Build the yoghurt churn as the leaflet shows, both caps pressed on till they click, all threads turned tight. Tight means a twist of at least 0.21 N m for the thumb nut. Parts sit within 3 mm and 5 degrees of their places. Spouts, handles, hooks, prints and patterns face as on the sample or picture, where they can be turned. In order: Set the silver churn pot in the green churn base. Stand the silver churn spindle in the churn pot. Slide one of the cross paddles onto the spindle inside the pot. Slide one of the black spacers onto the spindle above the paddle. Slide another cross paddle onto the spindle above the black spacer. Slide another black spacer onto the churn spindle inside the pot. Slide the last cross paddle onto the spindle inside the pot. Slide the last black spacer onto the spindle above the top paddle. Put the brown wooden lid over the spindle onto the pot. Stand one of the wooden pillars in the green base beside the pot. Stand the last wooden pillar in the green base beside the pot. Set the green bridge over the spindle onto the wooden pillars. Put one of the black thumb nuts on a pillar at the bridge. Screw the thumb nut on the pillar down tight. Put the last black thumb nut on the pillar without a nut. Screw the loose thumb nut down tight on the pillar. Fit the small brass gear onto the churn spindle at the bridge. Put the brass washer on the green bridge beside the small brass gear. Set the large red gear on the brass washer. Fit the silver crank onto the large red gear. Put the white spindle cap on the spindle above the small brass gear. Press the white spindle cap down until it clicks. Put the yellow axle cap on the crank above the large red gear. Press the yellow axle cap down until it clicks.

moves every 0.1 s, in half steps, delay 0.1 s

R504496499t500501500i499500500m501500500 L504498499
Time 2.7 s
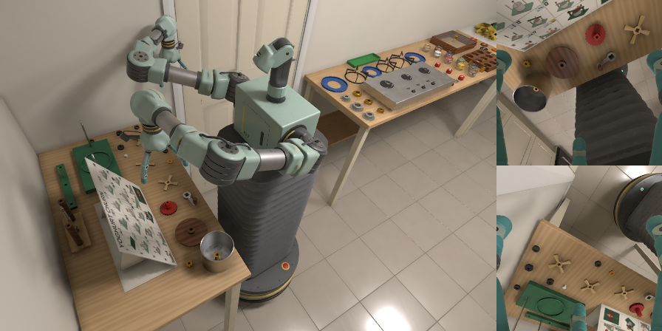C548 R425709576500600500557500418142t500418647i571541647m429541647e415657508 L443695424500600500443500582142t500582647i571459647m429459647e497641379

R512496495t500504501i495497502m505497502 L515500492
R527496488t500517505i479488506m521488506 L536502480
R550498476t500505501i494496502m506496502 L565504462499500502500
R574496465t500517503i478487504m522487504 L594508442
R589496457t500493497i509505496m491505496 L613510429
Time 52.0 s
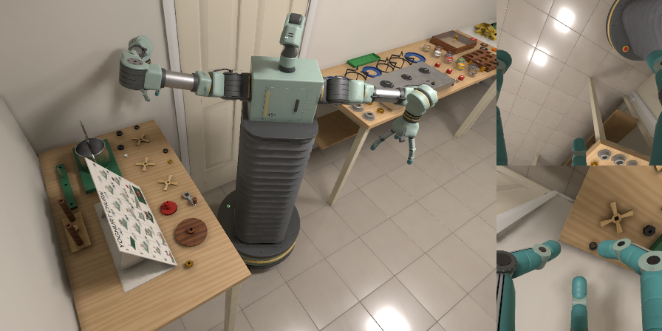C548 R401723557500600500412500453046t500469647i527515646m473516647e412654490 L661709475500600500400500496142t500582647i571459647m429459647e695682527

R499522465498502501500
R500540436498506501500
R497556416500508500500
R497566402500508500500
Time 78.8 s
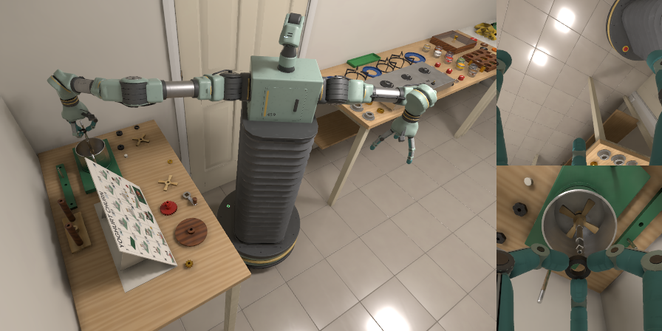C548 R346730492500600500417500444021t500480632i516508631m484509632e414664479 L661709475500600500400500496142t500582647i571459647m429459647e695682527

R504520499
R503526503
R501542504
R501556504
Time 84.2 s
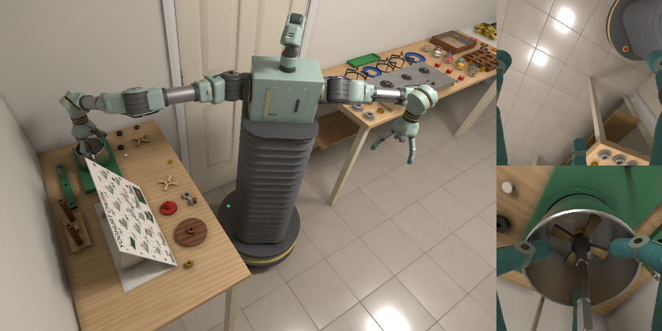C548 R347750492499600499417499444068t500461638i537521640m463522640e414675478 L662709475500600500400500496142t500582647i571459647m429459647e695682527

R500392500501502498500i505501501m496500501
R503370503502504499500i494498499m507497499
R508370508500508500500i489496498m510497498
R515390519500512500500i489496498m510497498e511436501
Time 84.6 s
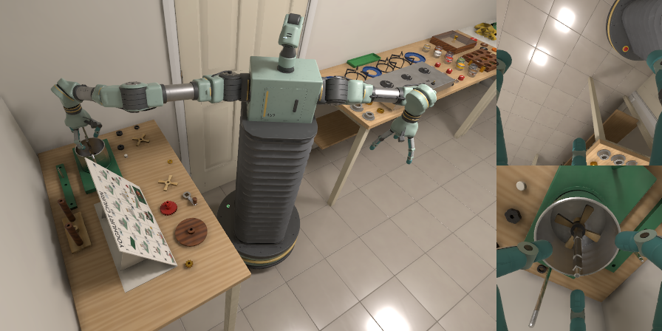C548 R347734491500600500416500445073t500461639i542522642m459522641e415667477 L661709475500600500400500496142t500582647i571459647m429459647e695682527

R523420533500516500500e513448495
R537456552500518500500e517454487
R547488570500518500500e518472481
R556522578500518500500
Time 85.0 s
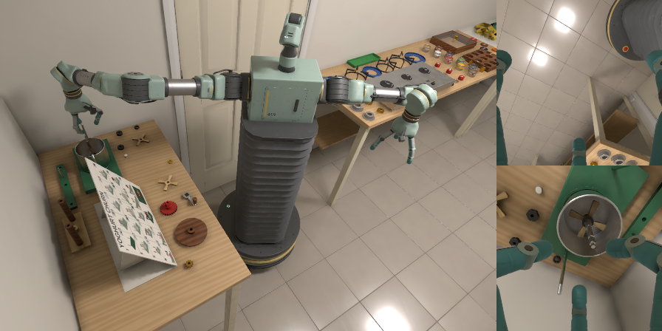C548 R351722496500600500412500453061t500462639i534519640m466519640e417658476 L661709475500600500400500496142t500582647i571459647m429459647e695682527

R558546580500520500500
R558568580500522500500
R558580580499522498500
R558586580501522498500
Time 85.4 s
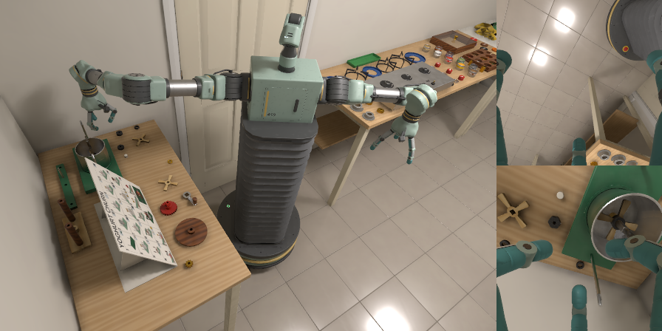C548 R360729509499600499407499463061t500462639i534519640m467519640e419657474 L661709475500600500400500496142t500582647i571459647m429459647e695682527

R558588580502522499500
R558588580502522499500
R559588582500524500500e480530526
R558588580500524500500
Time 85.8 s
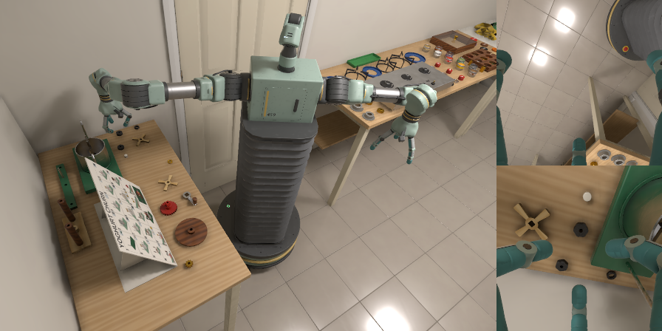C548 R369744522500600500403500475061t500462639i534519640m467519640e417663475 L661709475500600500400500496142t500582647i571459647m429459647e695682527

R558586580500522500500
R555582575500520500500
R549574568500518500500
R539562556500514500500
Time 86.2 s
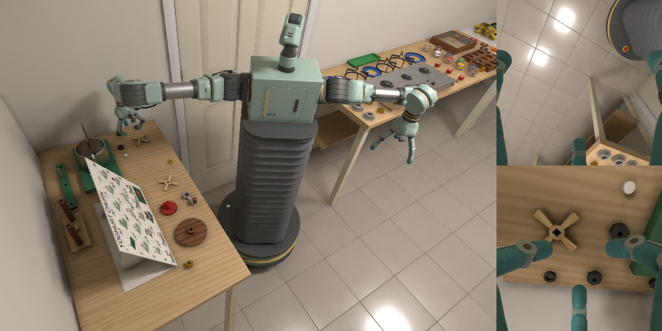C548 R378758534500600500401500487061t500462639i534519640m467519640e413668481 L661709475500600500400500496142t500582647i571459647m429459647e695682527

R530546544500510500500
R519526526
hold
hold
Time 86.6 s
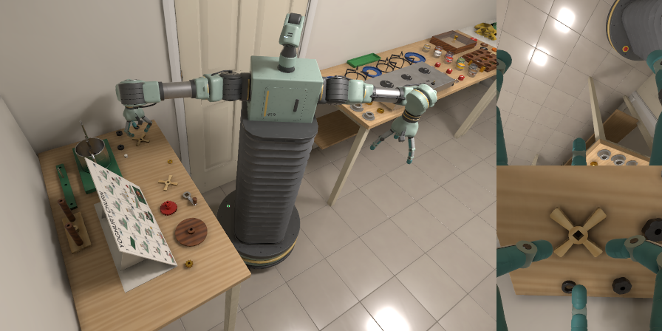C548 R383766541500600500400500493061t500462639i534519640m467519640e410672487 L661709475500600500400500496142t500582647i571459647m429459647e695682527

hold
R501498502
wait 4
R501514502t500503498i495498494m505497494
R501532502t500505495
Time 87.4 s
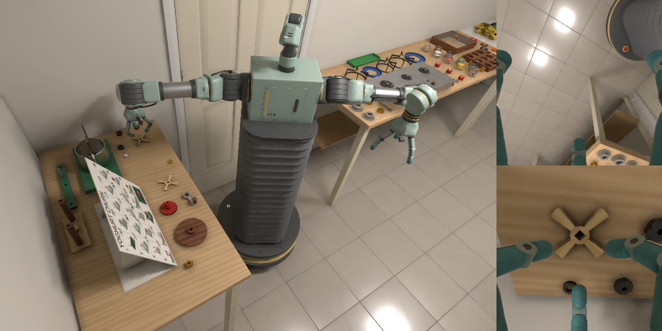C548 R383766541500600500400500493061t500462639i533519640m467519640e410672487 L661709475500600500400500496142t500582647i571459647m429459647e695682527

R501552502i496498494m504497494
R501560502i496498497m504498497
R501556502t500501498i496498498m504498498
R500546500t500501498i496498499m504498499
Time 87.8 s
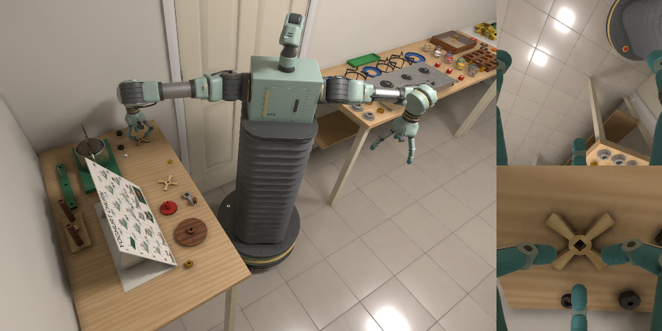C548 R383774541500600500400500493049t500467634i528516633m473516633e409674490 L661709475500600500400500496142t500582647i571459647m429459647e695682527

R500532500t500502499i495497500m505497500
R501520502t500503499i496497500
R501510502t500504500i496497500m504498500
Rt500504500i495497500m504497500
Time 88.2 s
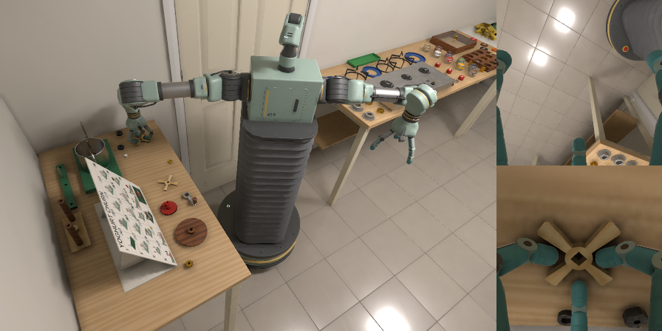C548 R383780541500600500400500493039t500469633i523513633m478513633e408676493 L661709475500600500400500496142t500582647i571459647m429459647e695682527

Rm504497500
Rt500506500i496498500m504498500
Ri496498500m504498500
Rt500505500i496498500m504498500
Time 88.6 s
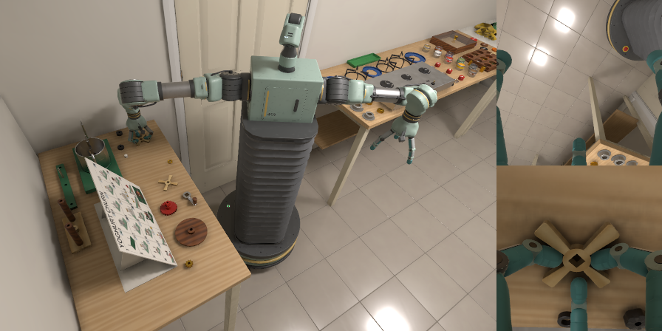C548 R383780541500600500400500493029t500474633i518510633m482510632e407676493 L661709475500600500400500496142t500582647i571459647m429459647e695682527

Rt500499500i500499500m504498500
Rm504498500
Ri501500499m504498500
Rm504497500
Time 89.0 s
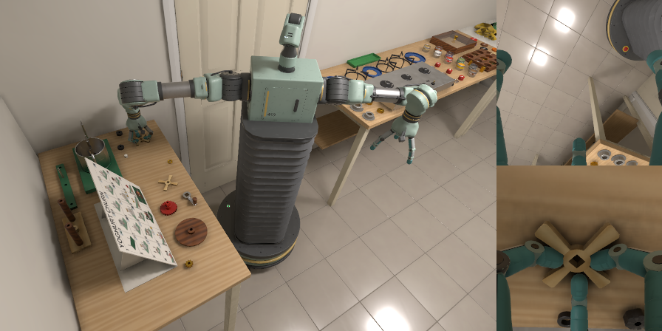C548 R383780541500600500400500493025t500474633i517510633m486508633e407676493 L661709475500600500400500496142t500582647i571459647m429459647e695682527

Rm504497500
Rm504497500
Rm504498500
Rm504498500
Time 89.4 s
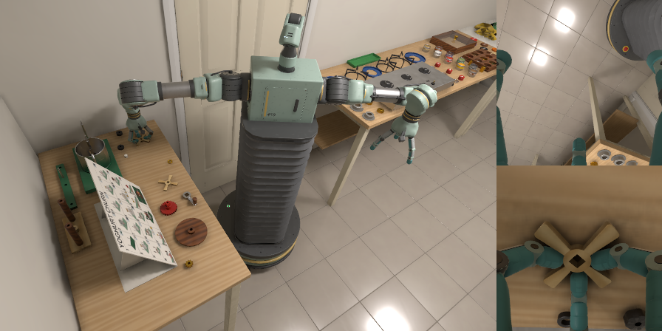C548 R383780541500600500400500493022t500474632i518511632m491505632e407676493 L661709475500600500400500496142t500582647i571459647m429459647e695682527

Rm504498500
Rm504498500
Rt500505499i496498498m503498498
Rt500508497i492495495m506497494
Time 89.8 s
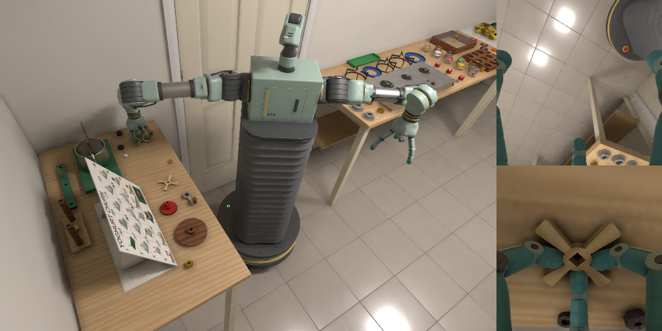C548 R383780541500600500400500493019t500474632i518511632m495503632e407676493 L661709475500600500400500496142t500582647i571459647m429459647e695682527

Rt500511496i489494494m508496492
Rt500509496i490493494
Rm507496494
hold
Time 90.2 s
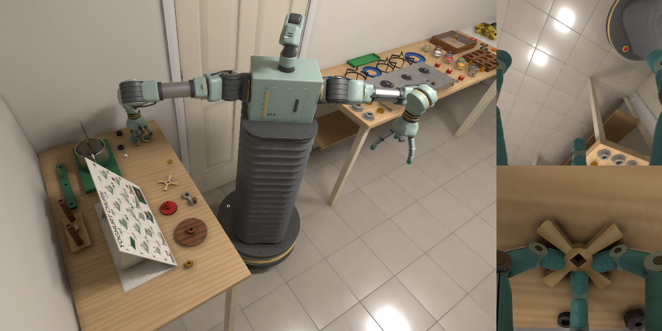C548 R383781541500600500400500493016t500478632i517511632m496502631e407676493 L661709475500600500400500496142t500582647i571459647m429459647e695682527

R501494502i491492493
R501476502500498500500
R500452500500494500500
R494424493500486500500
R485404481500480500500
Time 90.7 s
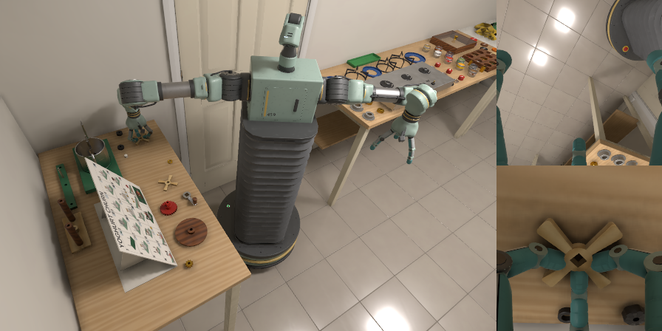C548 R383778541500600500400500492016t500478632i517511632m496502631e408676492 L661709475500600500400500496142t500582647i571459647m429459647e695682527

R469396463500474500500
R455396446500470500500
R443398432500468500500
R437398426500468500500m507497495e524458458
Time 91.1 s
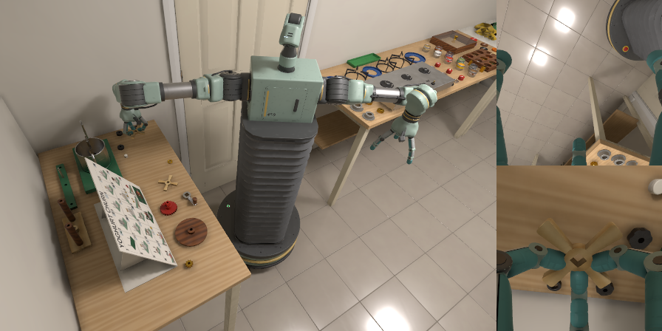C548 R379762536500600500402500479016t500478632i517511632m496502631e411670483 L661709475500600500400500496142t500582647i571459647m429459647e695682527

R435398424500468500500
R435398424500468500500
R437398424500468500500
R436398424500468500500
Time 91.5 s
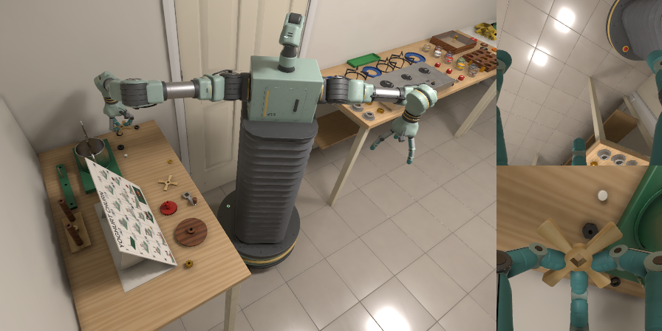C548 R369746523500600500408500461016t500478632i517511632m496503631e415664477 L661709475500600500400500496142t500582647i571459647m429459647e695682527

R436400424498468501500
R435404424498468501500
R434418422498470501500
R434436422500470500500
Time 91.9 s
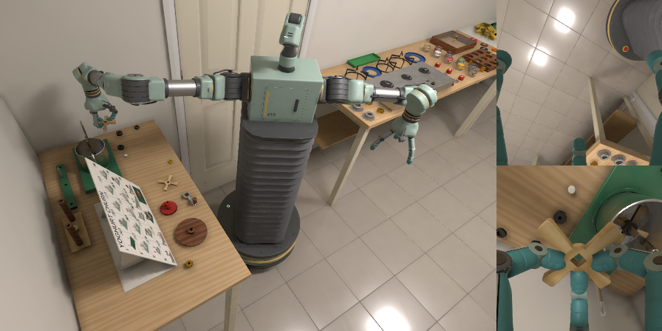C548 R358730510500600500416500445016t500478632i517511632m496503631e417658476 L661709475500600500400500496142t500582647i571459647m429459647e695682527

R436464424500474500500m507498495
R440488431500476500500
R455508446498482501500
R468518463498488501500
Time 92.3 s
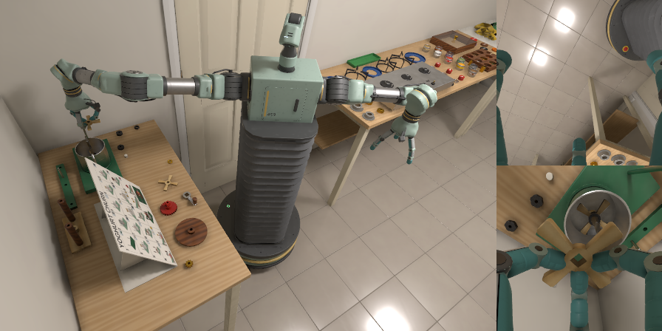C548 R347722498501600501426501433016t500478632i517511632m496503631e415659480 L661709475500600500400500496142t500582647i571459647m429459647e695682527

R483514482
R494506491
hold
Rt500507496m507499496
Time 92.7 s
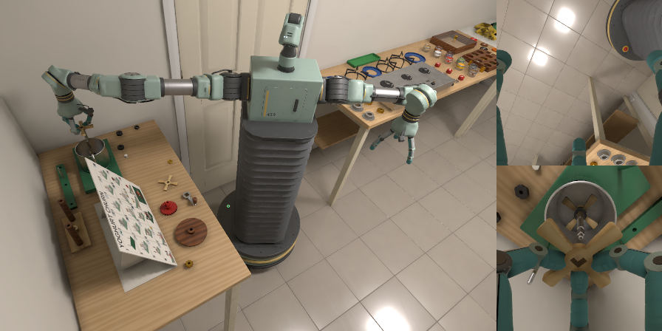C548 R343725493501600500429501429016t500478632i517511632m496503631e412663484 L661709475500600500400500496142t500582647i571459647m429459647e695682527

hold
hold
hold
R502512501500494500500
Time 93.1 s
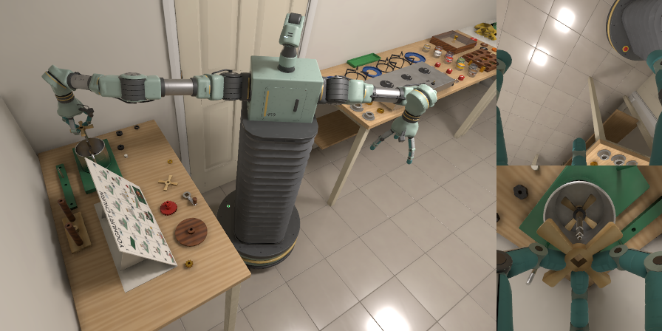C548 R343725492500600500429500429016t500478632i517511632m496503631e412663484 L661709475500600500400500496142t500582647i571459647m429459647e695682527

R504524499501492502500
R506532498501488502500
R506530498500490500500
R504522499500492500500
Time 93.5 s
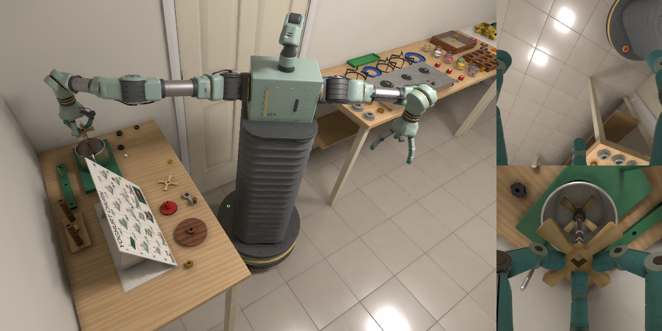C548 R343729492500600500433500426016t500478632i517511632m496503631e413664483 L661709475500600500400500496142t500582647i571459647m429459647e695682527

R502516501
R501518502
R502526501i490492492m507500496
R502542501
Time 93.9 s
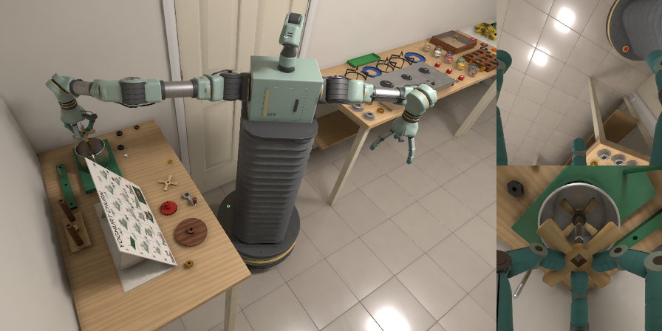C548 R343733492500600500435500424016t500478632i517511632m496503631e413666482 L661709475500600500400500496142t500582647i571459647m429459647e695682527

R503556503e496524501
R501566504
R501568502
R501560502
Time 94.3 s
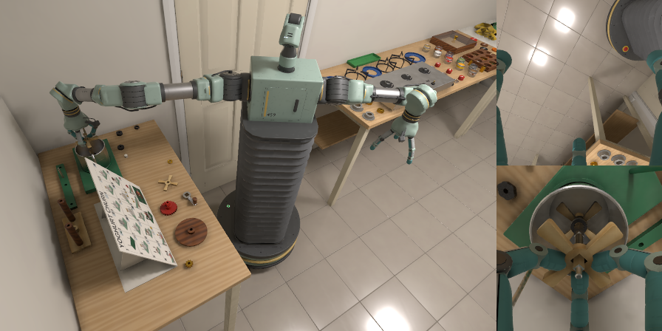C548 R344742492500600500435500424016t500478632i517512632m496503631e412670482 L661709475500600500400500496142t500582647i571459647m429459647e695682527

R502548501
R502530501
hold
Rm507501496
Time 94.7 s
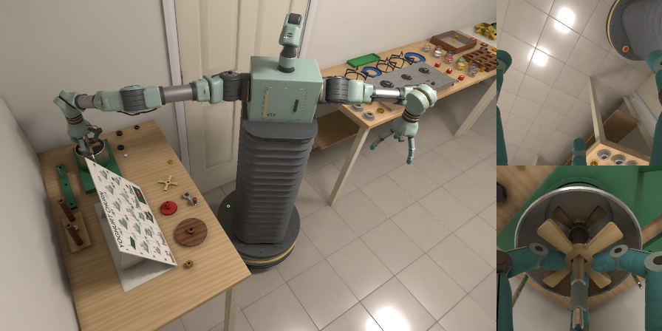C548 R344750492500600500435500424016t500478632i517512632m496503631e411675483 L661709475500600500400500496142t500582647i571459647m429459647e695682527

hold
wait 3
R502494501
hold
hold
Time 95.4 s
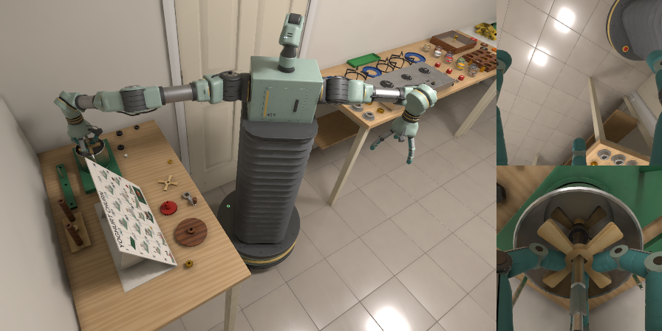C548 R344750492500600500435500424016t500478632i517512632m496503631e411675483 L661709475500600500400500496142t500582647i571459647m429459647e695682527

hold
Ri490491491m507501497
hold
hold
hold
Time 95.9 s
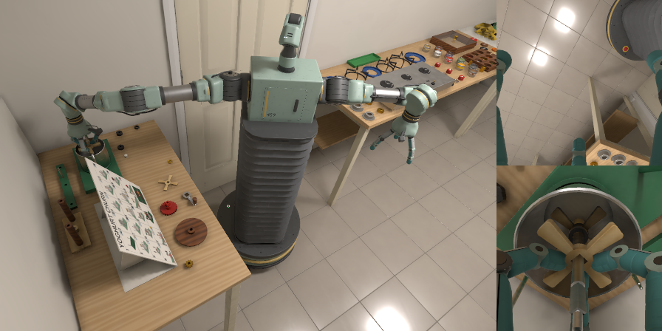C548 R344750492500600500435500424016t500478631i517512632m496503631e411675483 L661709475500600500400500496142t500582647i571459647m429459647e695682527

R501498502
R501500502
R501506504
R503510503
R503512503
R502510501
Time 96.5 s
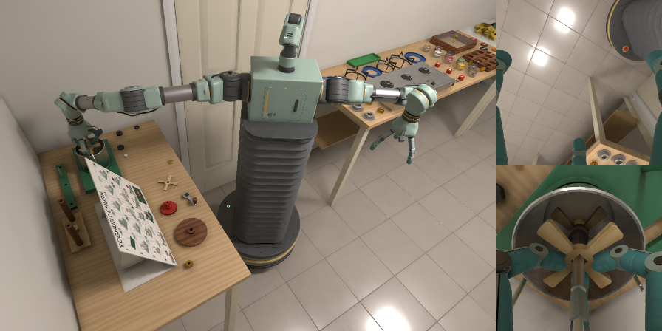C548 R344752492500600500435500424016t500478631i517512632m496503631e411676483 L661709475500600500400500496142t500582647i571459647m429459647e695682527

R501506502
R501502502
hold
hold
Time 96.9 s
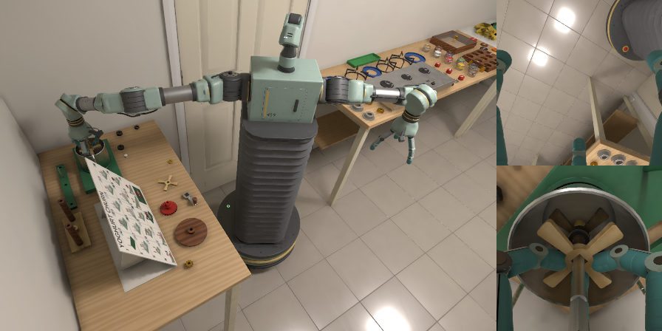C548 R344753492500600500434500424016t500478631i517512632m496503631e411677483 L661709475500600500400500496142t500582647i571459647m429459647e695682527

hold
Rt500503498i494495495m504500498
Rt500501500i499500500m501500500
Rt500498500i501501500m499501500
Rt500497500i503501500m497501500
Rt500496500i504502500m496502500
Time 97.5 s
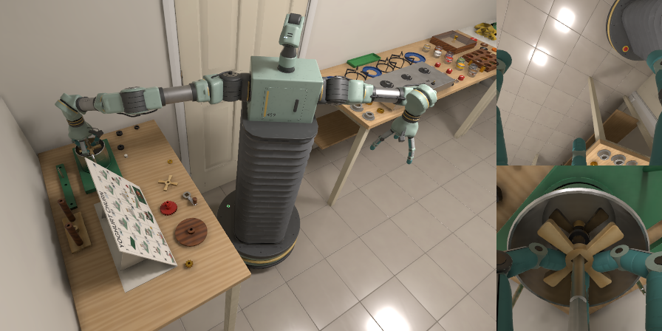C548 R344753492500600500435500424017t500478632i517512632m495504632e411677483 L661709475500600500400500496142t500582647i571459647m429459647e695682527

hold
Rt500499500i501500500m494503500
Rt500503500i498499500m493504501
Rt500503500i497498500m493504501
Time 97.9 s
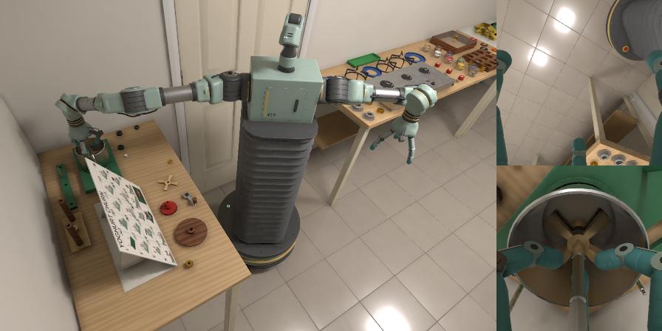C548 R344753492500600500435500424024t500474632i521514632m492505631e411677483 L661709475500600500400500496142t500582647i571459647m429459647e695682527

Rm493504501
Ri499499500
Rm495503502
R501488502m496502502
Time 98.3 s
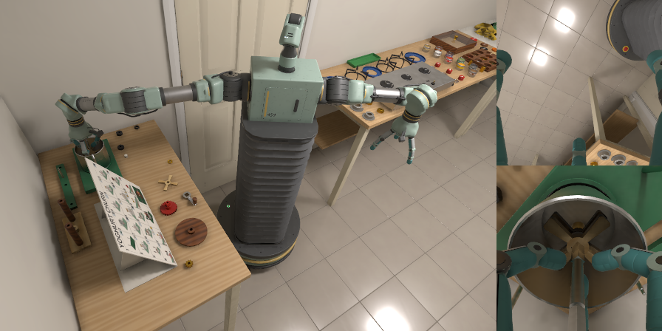C548 R344753492500600500435500424024t500477632i518512632m487508630e411677483 L661709475500600500400500496142t500582647i571459647m429459647e695682527

R501468502
R501438502m497501502
R499406504m498501502
R501384504m496502500
